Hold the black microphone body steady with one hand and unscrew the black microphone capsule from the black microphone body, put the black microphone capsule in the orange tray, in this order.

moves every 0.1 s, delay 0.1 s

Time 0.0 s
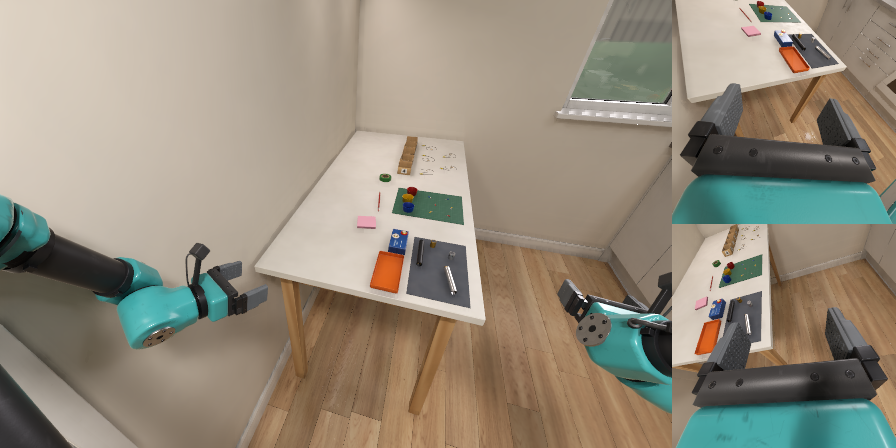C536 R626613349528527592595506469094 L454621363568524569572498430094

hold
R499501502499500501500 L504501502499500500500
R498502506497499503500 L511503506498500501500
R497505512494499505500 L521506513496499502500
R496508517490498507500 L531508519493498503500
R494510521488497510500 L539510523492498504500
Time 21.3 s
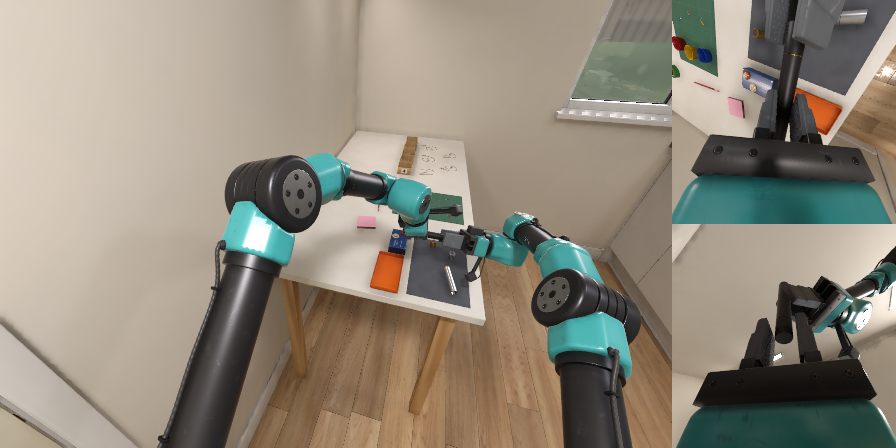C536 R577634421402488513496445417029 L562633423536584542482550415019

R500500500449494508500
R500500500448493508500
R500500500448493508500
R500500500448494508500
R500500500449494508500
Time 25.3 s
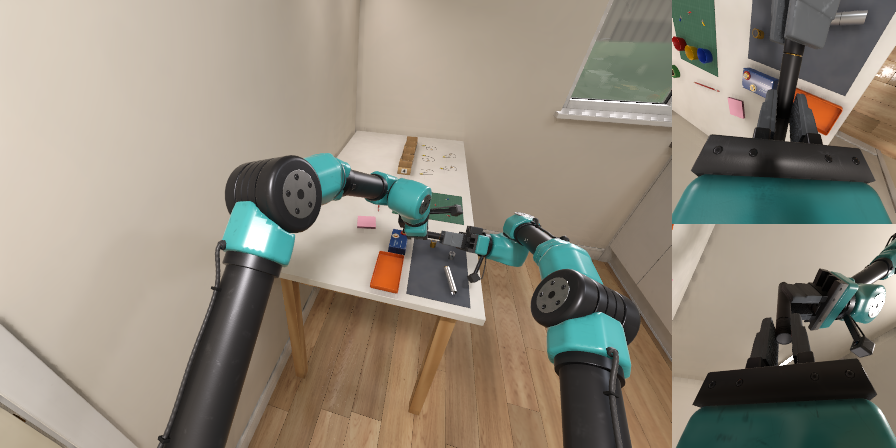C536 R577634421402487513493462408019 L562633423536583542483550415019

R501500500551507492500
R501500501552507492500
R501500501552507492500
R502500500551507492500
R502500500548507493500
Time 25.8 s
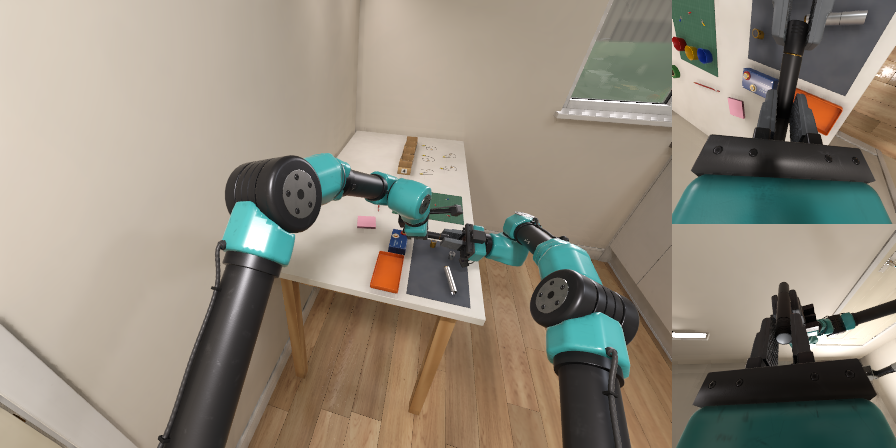C536 R577634421401488512483556419019 L562633423536583542482550415019

R502500500543506494500
R502500500527504496500
R502500500511502499500
R501500500502501500500
hold
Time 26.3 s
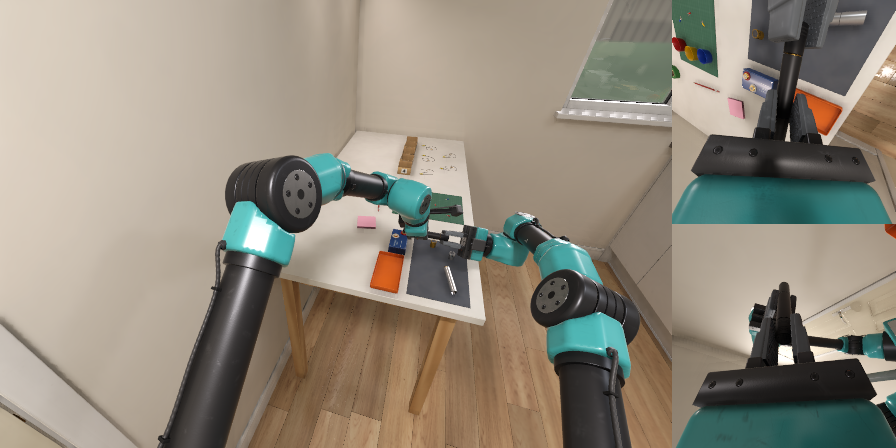C536 R577635421402488512483585451019 L562633423536583541482550415019

R501500500500501500510
hold
R500500500498500501500
R499500500485498503500
R499500501469496505500
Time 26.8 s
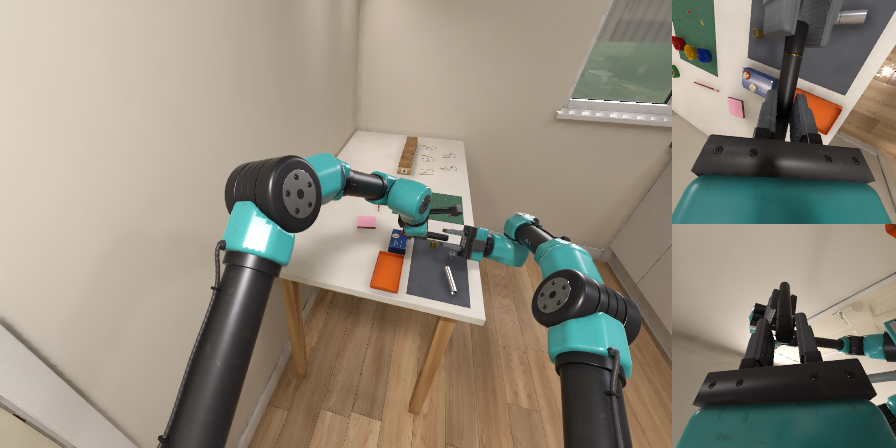C536 R577635421402487513482581444029 L561633423536584542482550415019

R499499501458495506500
R499500500452494507500
R500500499449494508500
R500500500448493509500
R500499500449493508500
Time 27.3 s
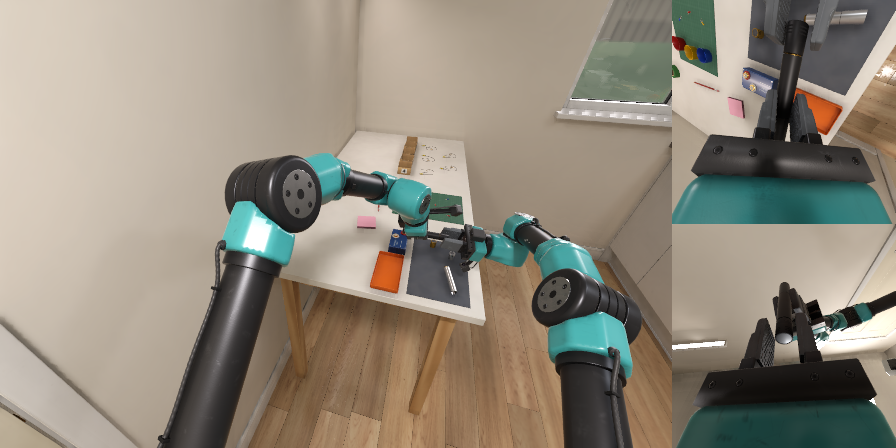C536 R577634421402487513486505401029 L562633423536584542482550415019

R499500500448493508500
R499500500448494508500
R500501500449494508500
R500500500449493508500
R500500500448493508500
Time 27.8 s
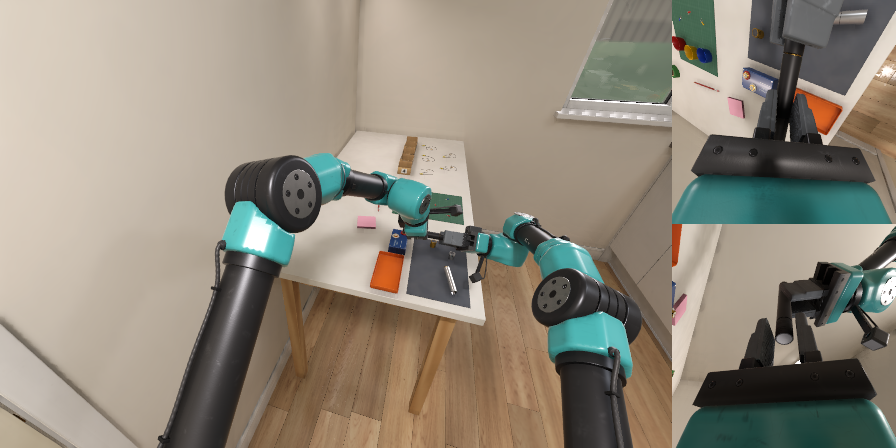C536 R577634421402488513500426433029 L562633423536584542482550415019

R500500500448493508500
R500500500449494508500
R500500500449494508500
R500499500448493509500
R500500500448493509500
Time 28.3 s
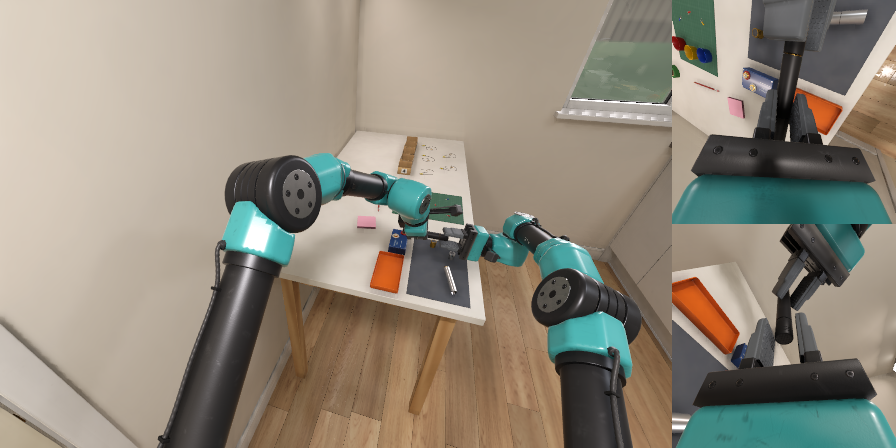C536 R577634421402487513516407533029 L562633423536584542482550415019

R500500500448494508500
R500500500448494508500
R500500500448493508500
R500500500448493508500
R500500500448493508500
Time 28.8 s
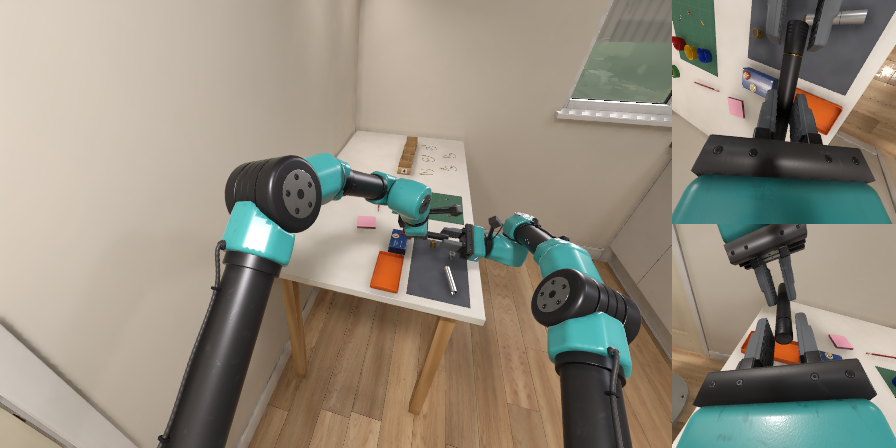C536 R577634421402488513516470594029 L561633423536584542482550415019

R500500500448494508500
R500500500448494508500
R500500500448493508500
R500500500452494508500
R500500500457495507471
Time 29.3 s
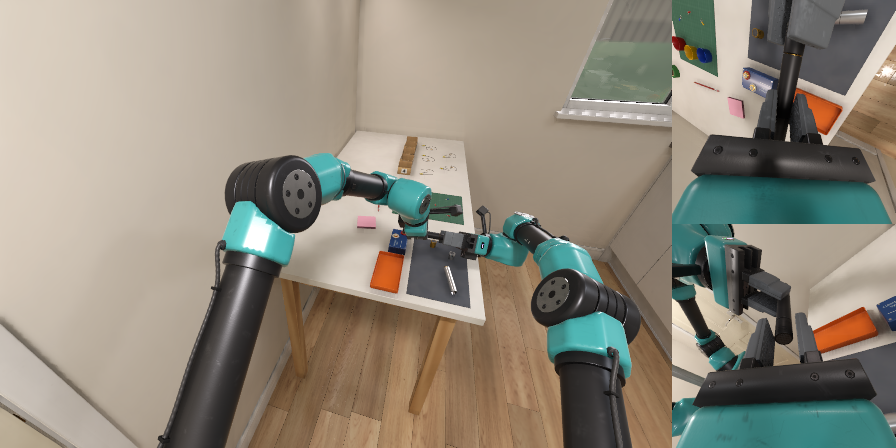C536 R576634421402488513501568573029 L561633423536584542482550415019

R500500500470496505500
R500500501487498502500
R500500500508501498500
R500500500528504495500
R500500500542505494500
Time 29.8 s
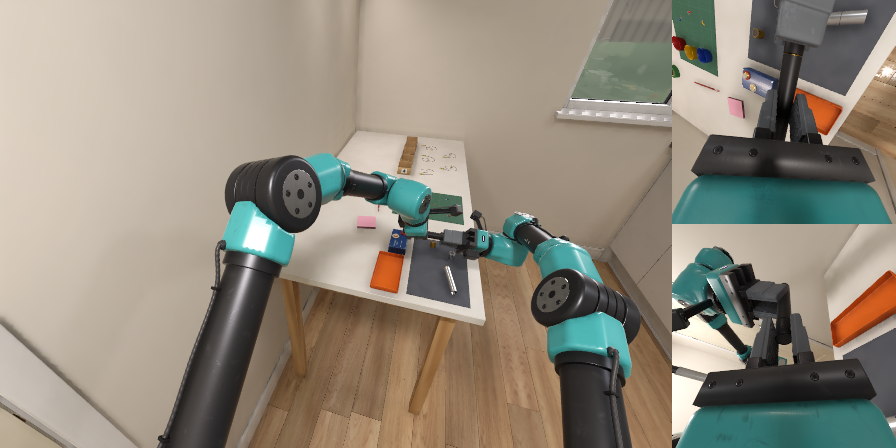C536 R577634421402488513500574567019 L562633423536583542483550415019

R500500500549506493500
R500500500551507492500
R500500500551507492500
R500500501552507492500
R500500501551507492500
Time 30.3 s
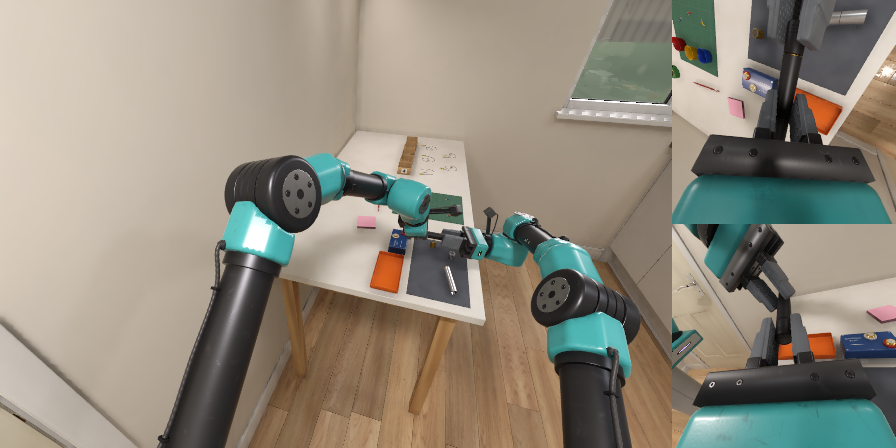C536 R577634421402487512514487598019 L561633423536583542482550415019

R500500500552507492500
R500500500552508492500
R500500501551507492500
R500500501551507492500
R500500501552507492500
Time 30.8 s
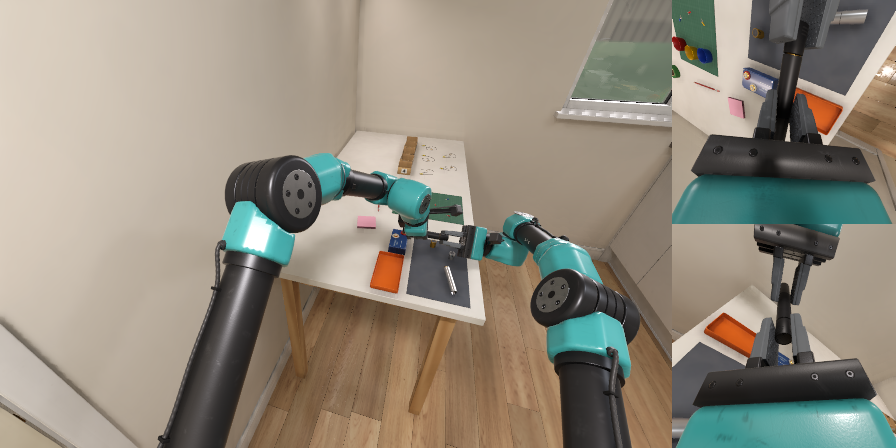C536 R577634421401488512517416551019 L561633423536583542482550415019

R501500500552507492500
R501500500552507493500
R501500500553507493500
R501500500552507492500
R501500500551507492500
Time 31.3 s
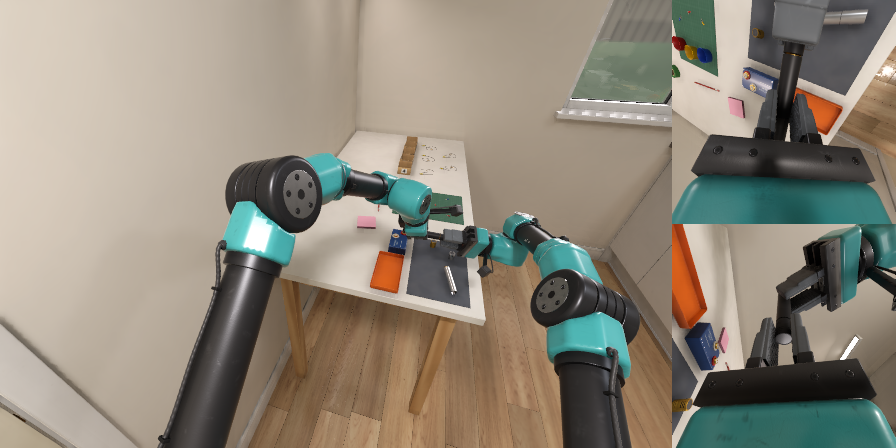C536 R577634421402488513504415448019 L562633423536584542482550415019

R501500500552507492500
R501500500552507493500
R501500500552507492500
R502500500551507492500
R502500500552507492500
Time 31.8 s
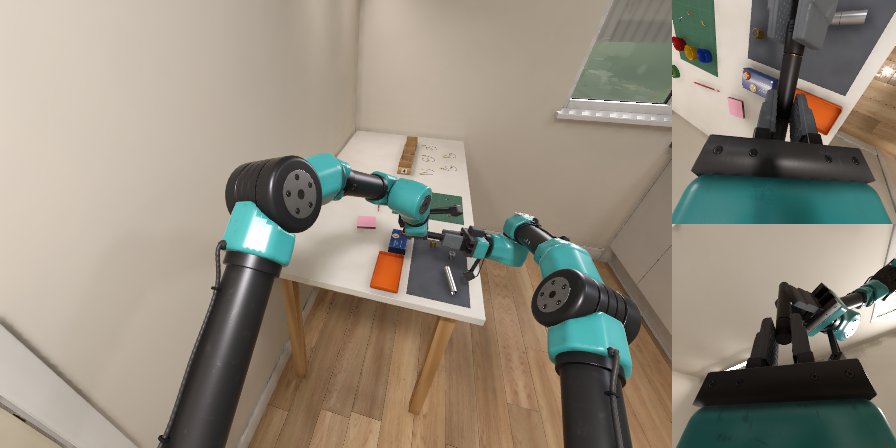C536 R577634421402488513487497401019 L562633423536583542483550415019

R502500500552507492500
R502500500552507492500
R502500500549506492500
R502500500544506493500
R502500500531504495500
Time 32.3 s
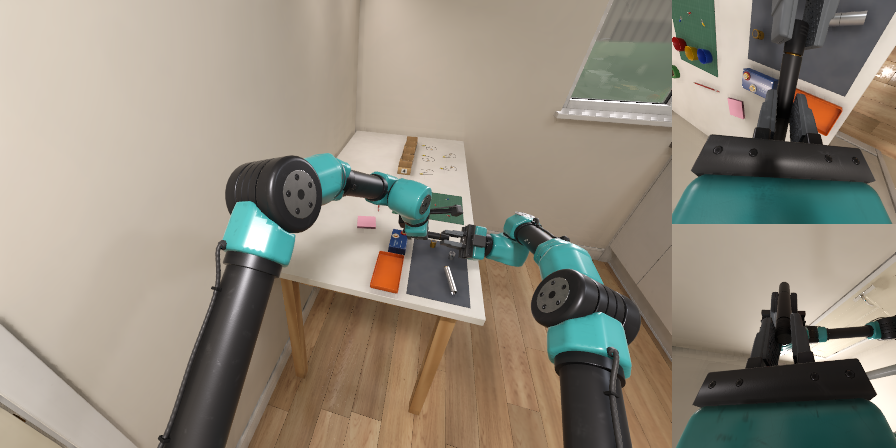C536 R577634421402488513482578440019 L562633423536583542483550415019

R502500500514502498500
hold
hold
R501500500499500500510
R500500500497500501500
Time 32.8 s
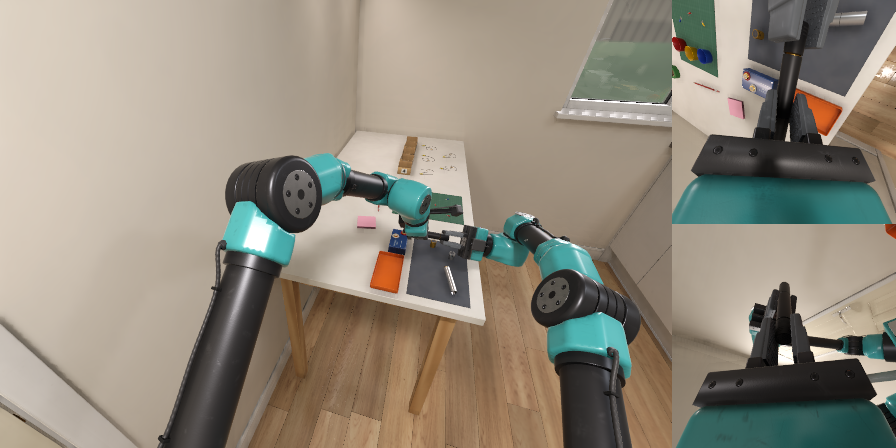C536 R577634421402488513483585451021 L562633423536583542483550415019

R500500500483498503500
R500500500467496505500
R499500500456495507500
R499500500450494508500
R499500500449493508500
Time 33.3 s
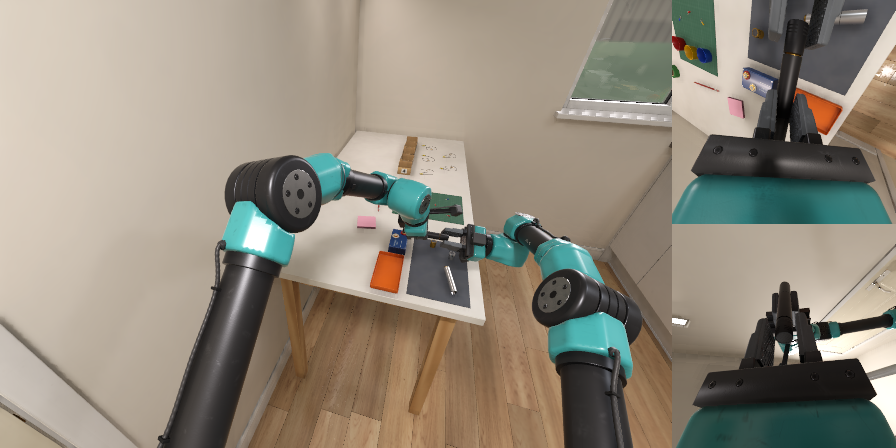C536 R577634421402487514483538409029 L561633423536584542482550415019

R500500501449493508500
R500500501449493508500
R499500500449493508500
R499500500448493508500
R500500500449494508500
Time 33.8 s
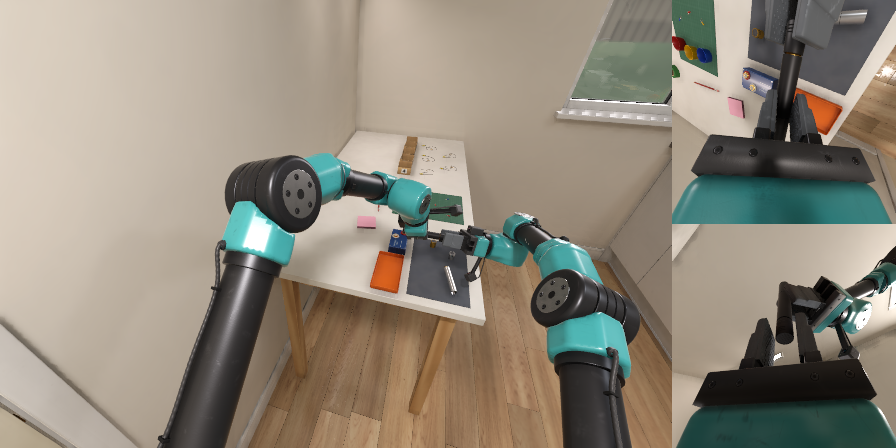C536 R577634421402487513496445416029 L561633423536584542482550415019

R500500500448494508500
R500500500448493508500
R500500500448493508500
R500500500448493508500
R500499500448494508500
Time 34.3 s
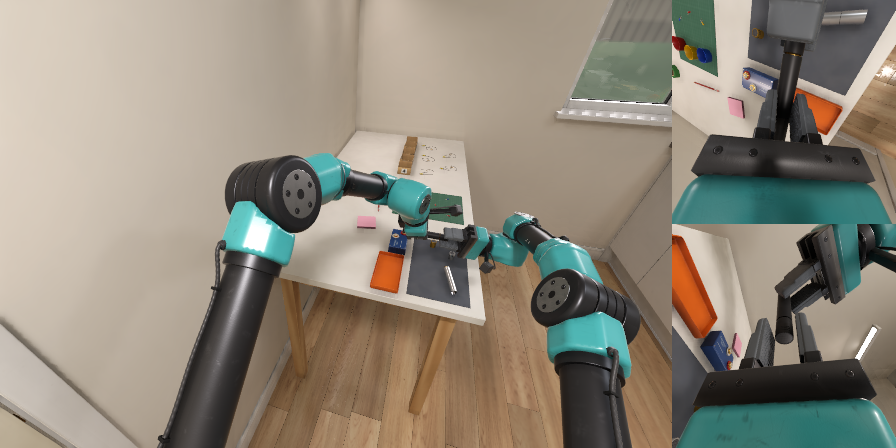C536 R577634421402488513512401499029 L561633423536584542482550415019

R500500500448494508500
R500500500449493508500
R500500500448493509500
R500500500449494508500
R500500500448494508500
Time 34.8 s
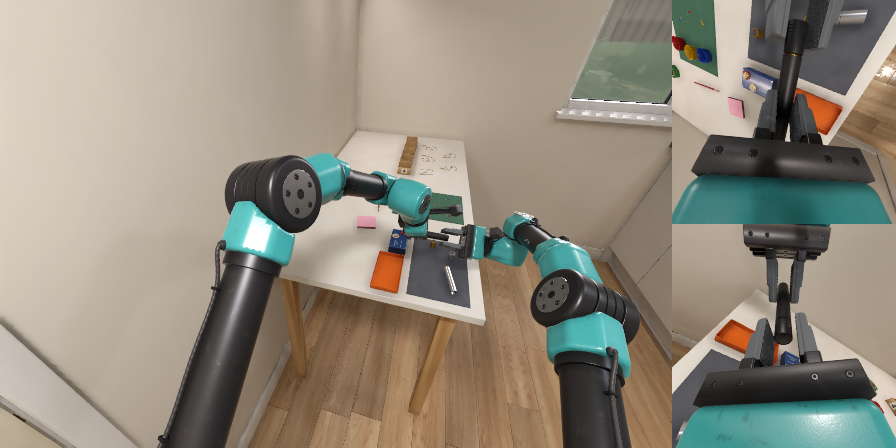C536 R577634421402488513518446582029 L562633423536584542482550415019

R500500500448494508500
R500500500448493508500
R500500500448493509500
R500500500449494508500
R501500500449494508500
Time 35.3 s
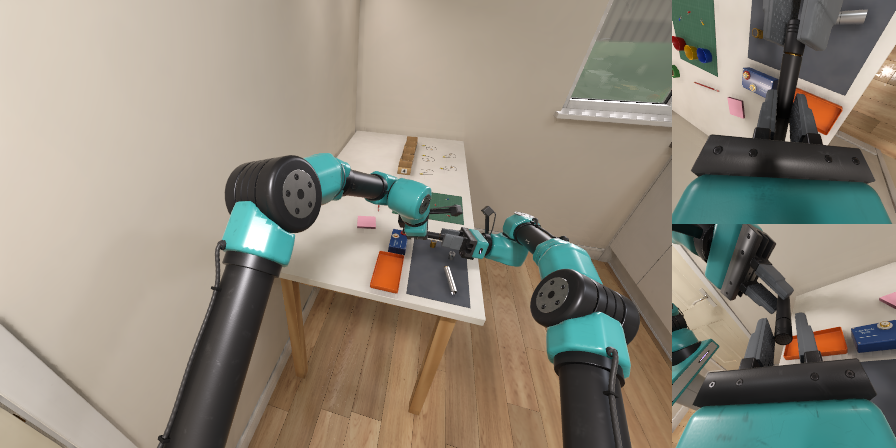C536 R577634421402487513508531595029 L561633423536584542482550415019

R500500500452494507500
R500500500458495507471
R500499500473497504500
hold
R500500500513501498500
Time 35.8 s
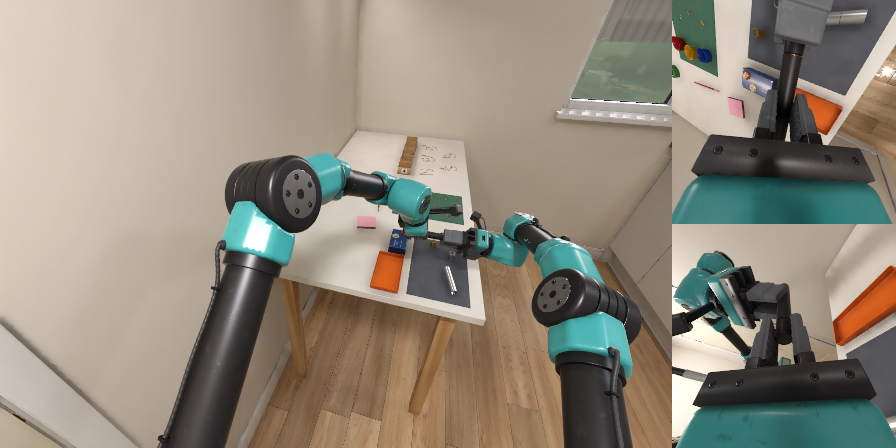C536 R577634421402488513497585552019 L562633423536583542483550415019

R500500500532504495500
R500500500544505493500
R500500500549506492500
R500501500551506492500
R500500500552507492500
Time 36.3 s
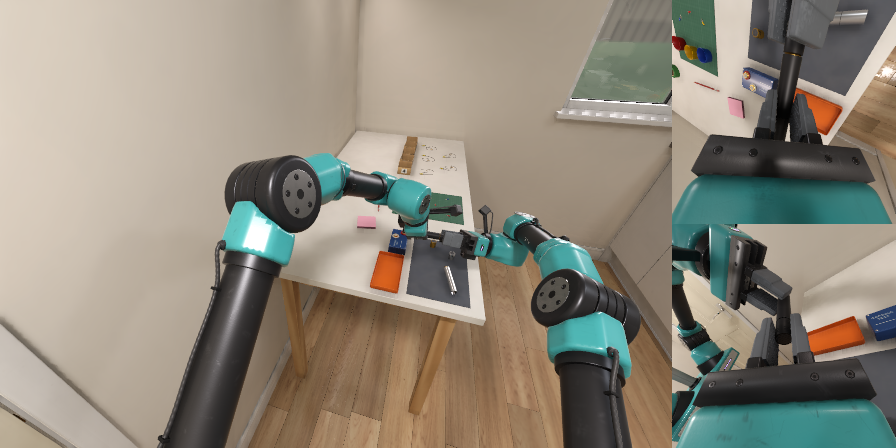C536 R577634421402488513510524597019 L562633423536583542483550415019

R500500500553507492500
R500500500552507492500
R500500500552507492500
R500500500551507492500
R500500501552507491500
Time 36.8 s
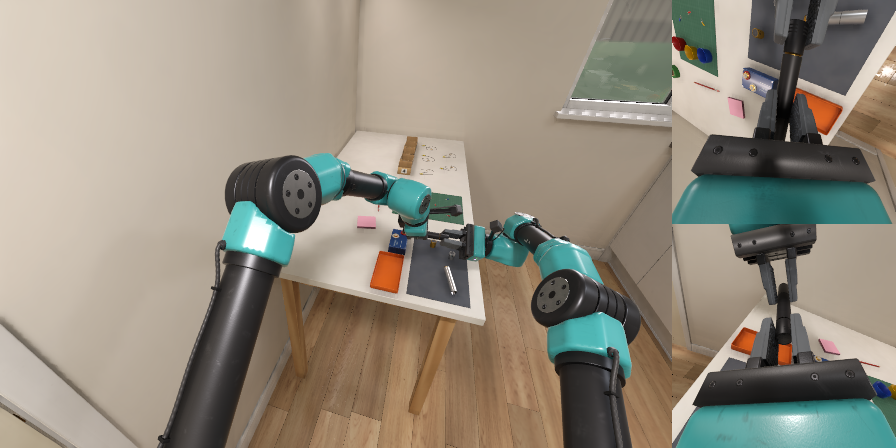C536 R577634421402487513518432571019 L562633423536583542482550415019

R500500501552507491500
R500500500552507492500
R500500500552507492500
R500500501551507492500
R500500501552507492500
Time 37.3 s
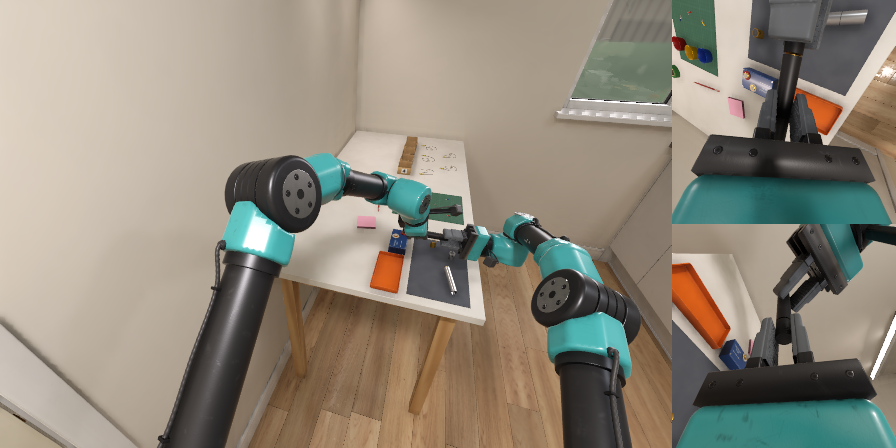C536 R577634421402488513510403480019 L562633423536583542483550415019

R501500500552507492500
R501500500552507492500
R501500500552507492500
R501500501552508492500
R501500500551507492500
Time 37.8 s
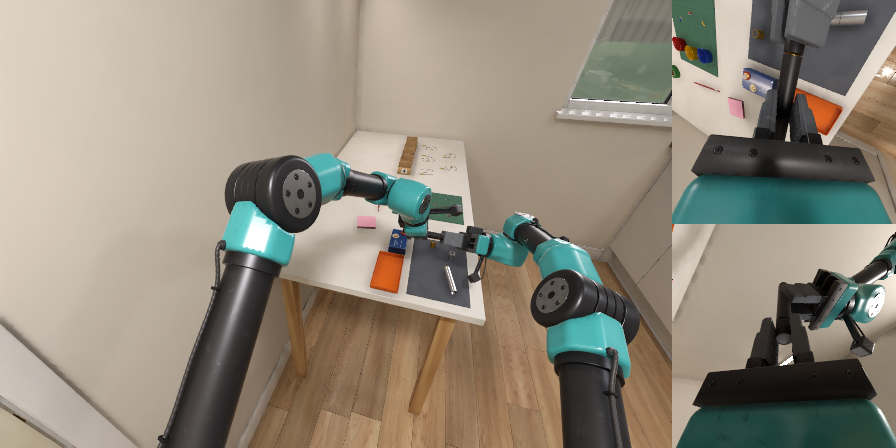C536 R577634421402487513493462408019 L562633423536583542483550415019

R501500500552507492500
R501500500552507492500
R501500500551507492500
R500500500551507492500
R500500500548506493500
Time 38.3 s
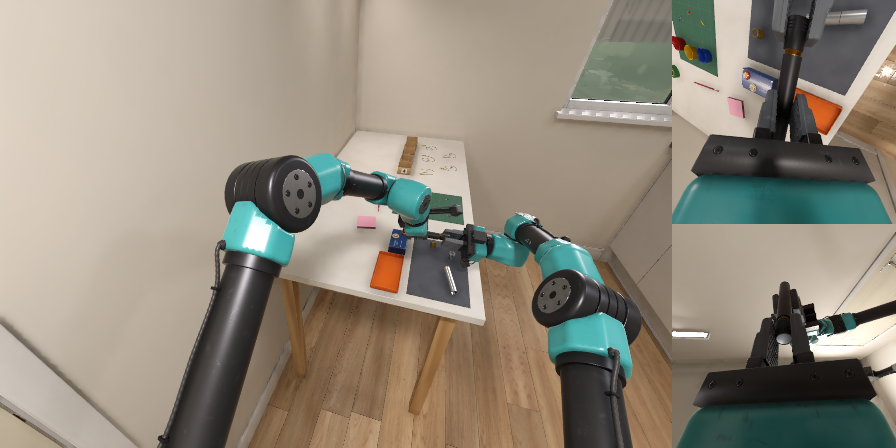C536 R577635421402488513482557420019 L561633423536584542482550415019

R500500500542505493500
R501500500527503496500
R500499500511501498500
R500500500
hold
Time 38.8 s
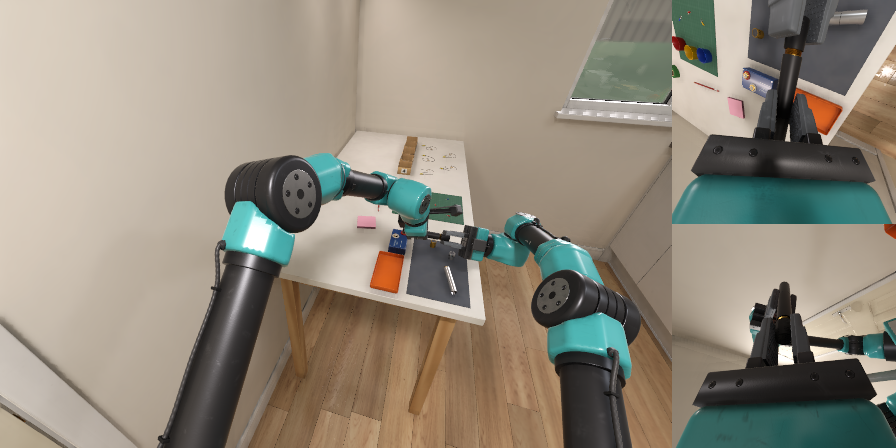C536 R578634421402488513483585451019 L561633423536584542482550415019

hold
R503500499 L498500500
R506501498500501500500 L496500501
R514502498500501499500 L493500503499498499500
R521503497500501497500 L489501505498494498500
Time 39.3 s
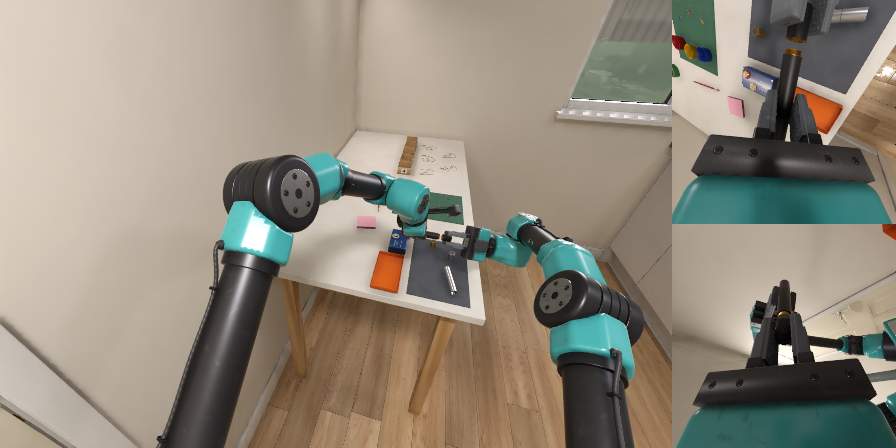C536 R581635420402489514483585451019 L560633423536584542484549415019

R521504497500501495500 L493506509497489497500
R516504498500501492500 L500511513496485496500
R512504499500500490500 L506514514495483496500
R509502499500500489500 L507513514495483495500
R507503499500500489500 L509514513495483495500
